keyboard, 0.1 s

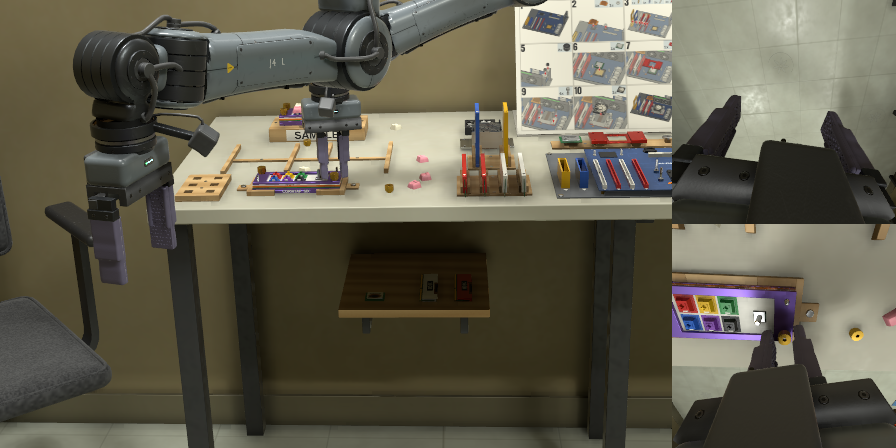R -31 576 1812, 0 100 0, 99 0 13, 23. L -236 447 1134, 0 100 0, 37 0 93, 94. Base. Camera 616, -2 35 94, 100 5 0

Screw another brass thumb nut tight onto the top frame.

R> z5
